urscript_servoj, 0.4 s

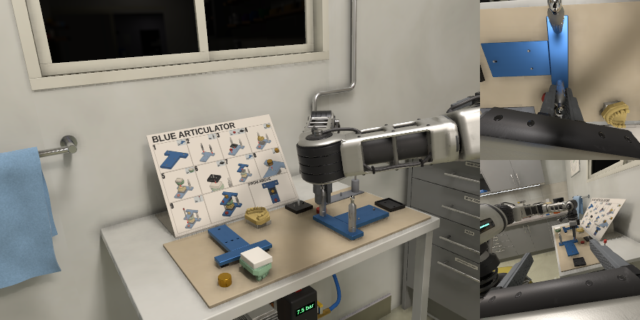R joints 22 26 8 124 -69 89 -37, 342 -116 270, 0 99 -15, 100 1 6, 110. L joints 72 65 -73 104 -97 92 -151, 429 323 76, 0 0 -100, 16 99 0, 17. Torso joints 441. Base. Camera -372 860 474, 90 -34 -28, -38 -92 -8
servoj([0.3765, 0.4453, 0.1405, 2.1689, -1.2044, 1.5557, -0.6486]) # right
rq_move(0) # right
servoj([1.2620, 1.1317, -1.2823, 1.8123, -1.6965, 1.6067, -2.6421]) # left
rq_move(215) # left
set_torso([0.441])
set_base([0.000, 0.000, 0.0000])

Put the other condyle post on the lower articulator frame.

servoj([0.3781, 0.4459, 0.1404, 2.1690, -1.2039, 1.5554, -0.6471]) # right
servoj([1.2750, 1.1344, -1.3011, 1.8133, -1.6930, 1.5974, -2.8808]) # left
rq_move(181) # left
set_base([0.000, 0.000, 0.0001])
